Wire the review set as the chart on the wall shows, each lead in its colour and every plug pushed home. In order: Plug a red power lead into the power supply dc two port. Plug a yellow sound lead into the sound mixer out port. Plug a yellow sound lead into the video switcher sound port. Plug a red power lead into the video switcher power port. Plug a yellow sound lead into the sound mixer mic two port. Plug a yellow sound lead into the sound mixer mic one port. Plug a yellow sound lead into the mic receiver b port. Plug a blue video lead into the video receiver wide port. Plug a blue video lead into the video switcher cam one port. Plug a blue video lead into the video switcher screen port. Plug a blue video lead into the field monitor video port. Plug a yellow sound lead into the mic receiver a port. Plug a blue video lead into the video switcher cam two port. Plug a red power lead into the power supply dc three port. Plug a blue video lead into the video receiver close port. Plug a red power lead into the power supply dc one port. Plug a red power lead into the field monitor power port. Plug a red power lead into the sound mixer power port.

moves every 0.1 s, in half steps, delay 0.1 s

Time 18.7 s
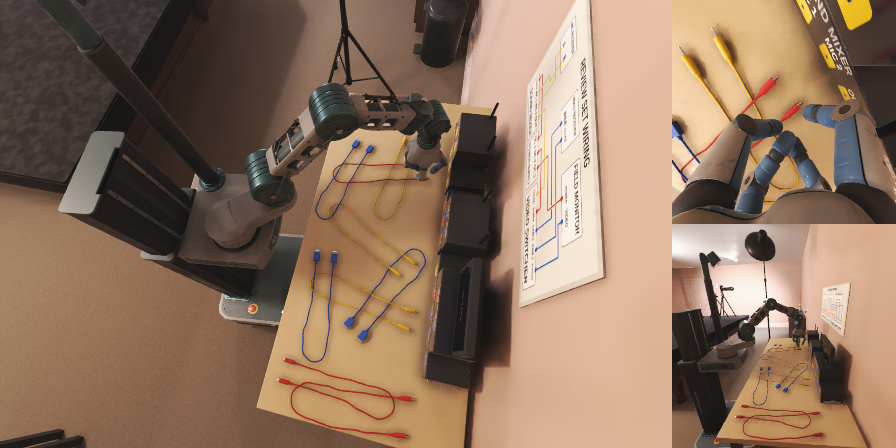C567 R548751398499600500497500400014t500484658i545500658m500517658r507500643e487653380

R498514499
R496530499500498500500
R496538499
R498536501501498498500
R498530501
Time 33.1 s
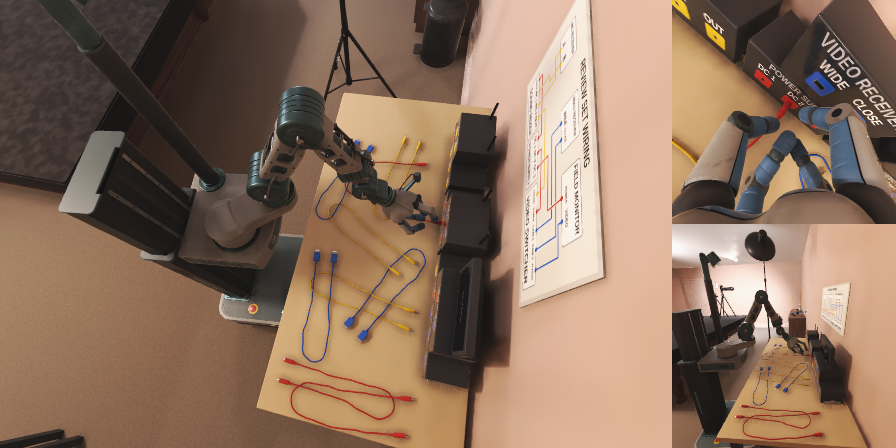C567 R544749352562578490472510404022t500479658i536500659m500520656r508500643e468636362

R466476411548528556500i495500498m500500501
R471494406547530560500i497500500
R476510412542528556500m500500501
R480518432532524547500i499500500
R487518452522518533500
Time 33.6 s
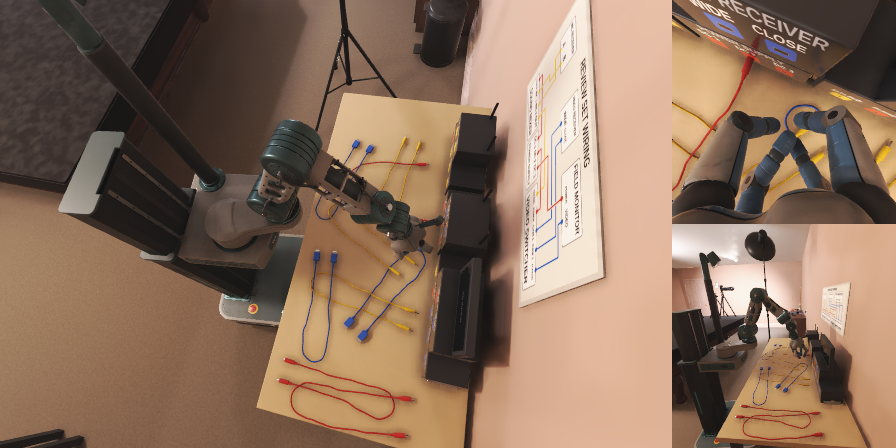C567 R535749331520597513442523422021t500480657i531500658m500520657r508500643e472637339

R491514472511510520500
hold
hold
hold
hold
Rt500504500i509500500m500496500
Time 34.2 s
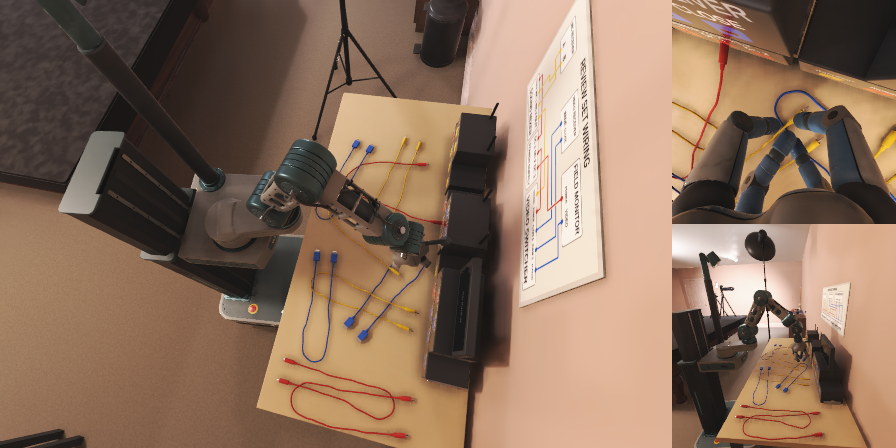C567 R534751328512598517436521426021t500480657i530500657m500520658r508500643e475640335

hold
Ri509500500
Ri509500500
hold
hold
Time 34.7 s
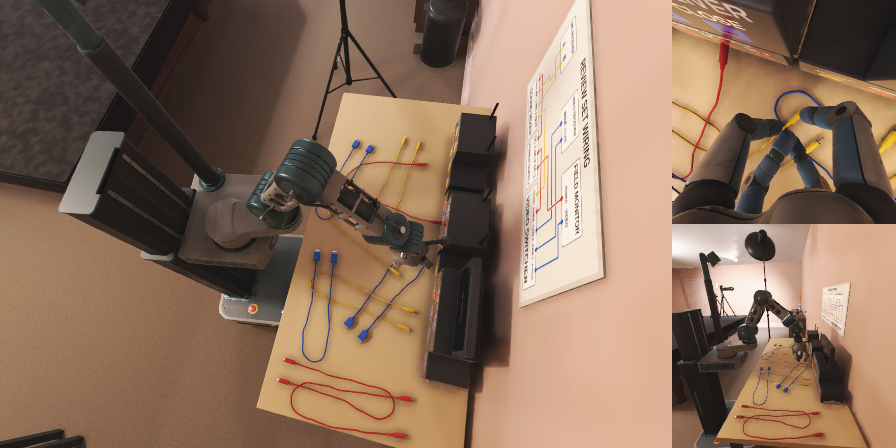C567 R534751328512598517436521426014t500484657i543500658m500516658r508500643e475640335

hold
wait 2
R498516501
R496530501
R496538501
R496536501
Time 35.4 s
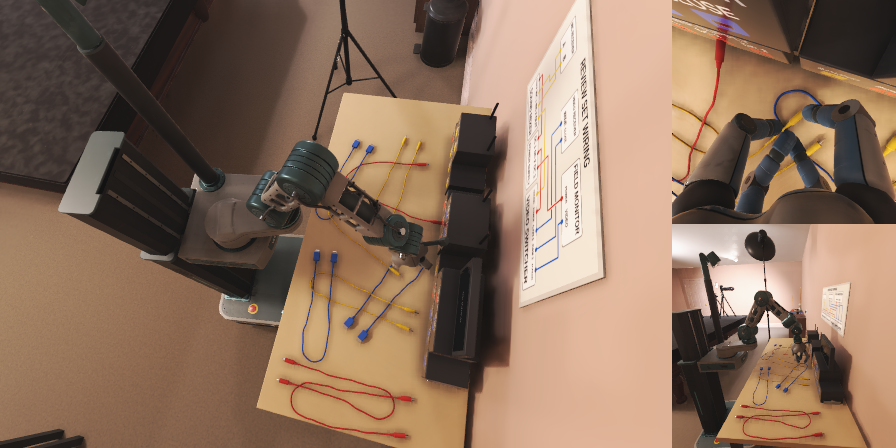C567 R533755328512598517437521426013t500484657i545500658m500516658r508500643e478641334

R496528501500502500500
R498520499
R501514498500500500500
R501512498
R500508500
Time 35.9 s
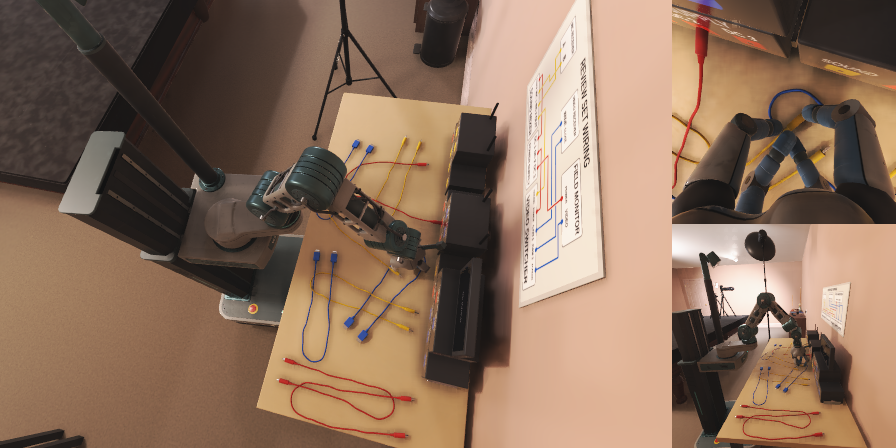C567 R533761328512598517436521426013t500484657i545500658m500516658r508500643e480644332

R502506501
hold
R500502500
hold
Ri499500500
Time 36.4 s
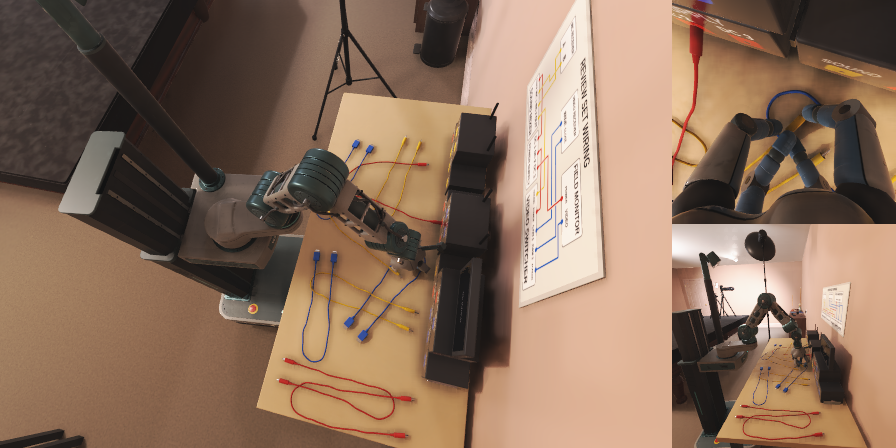C567 R533762328512598517436521426013t500484657i545500657m500515657r508500643e481644332

Rm500501501
Rm500502501
hold
R499502502m500503501
hold
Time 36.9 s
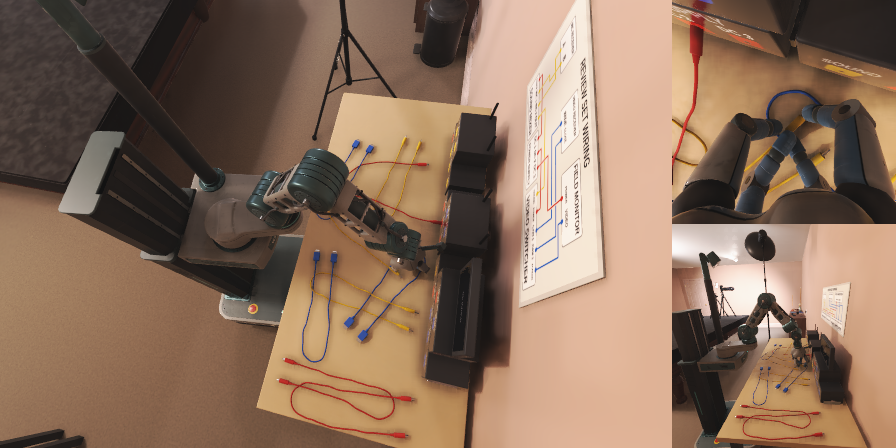C567 R533762328512598517436521426013t500484657i545500657m500515657r508500643e481644332

Rm500503502
Rm500504502
hold
Ri500500501
Rt500505501m500496500
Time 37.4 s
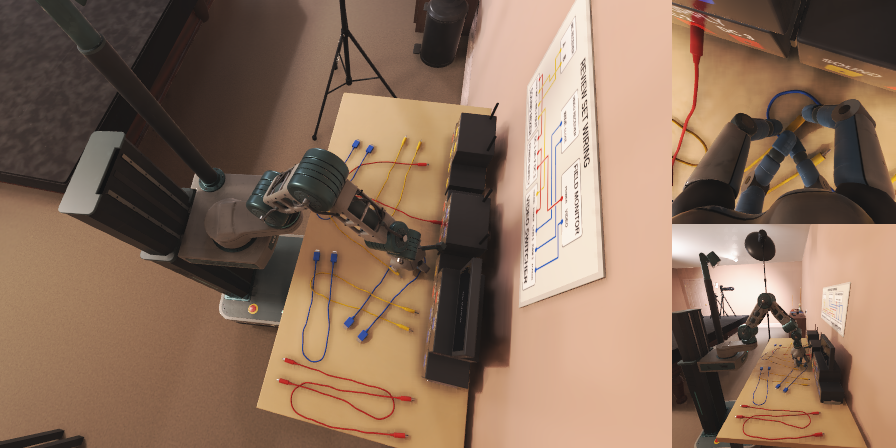C567 R533762328512598517436521426013t500484657i545500657m500516658r508500643e481644332

hold
Rt500506500m500497500
Rt500503499i500500499m500498500
Rt500503499i501500499
Rt500504498i502500499m500498500r498500501
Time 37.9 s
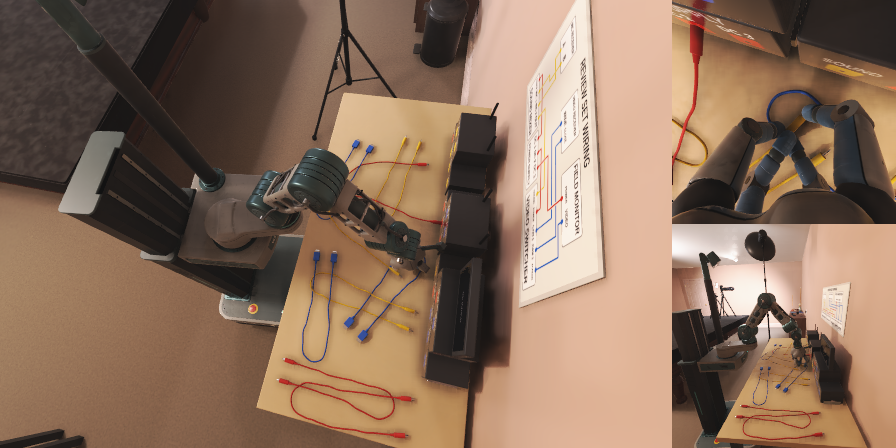C567 R533762328512598517436521426004t500489658i545500658m500512658r508500643e481644332

Ri502500499
Rt500505497i500500499
Rt500506496i499500500
Rt500506496r499500501
hold
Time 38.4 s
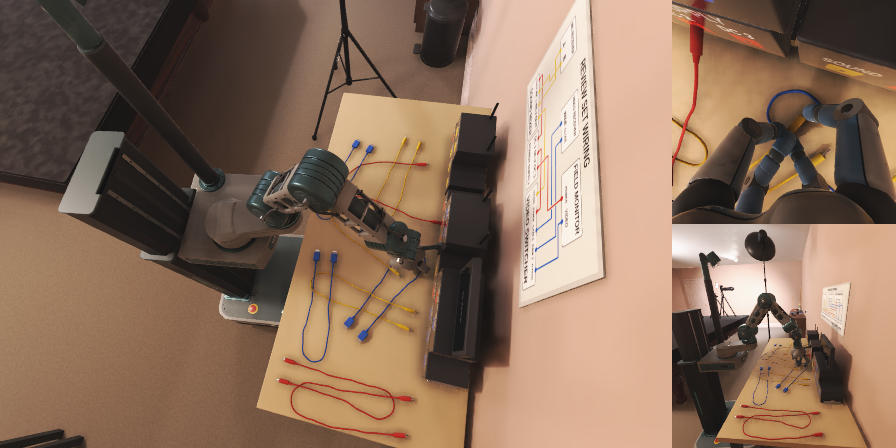C567 R533762328512598517436521426003t500490657i546500657m500512658r507500643e481644332

hold
hold
R500496500
R500490500
R500478500t500500501r499500501
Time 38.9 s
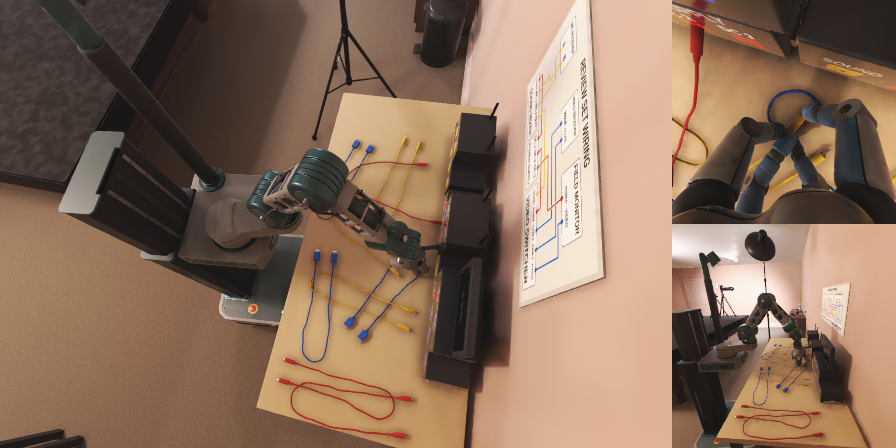C567 R533761328512598517436521426003t500491657i546500657m500513659r508500642e480644333

R500466500m500497499
R500466500t500500502
R500474500t500502500
R500486500t500503499
Rt500504497
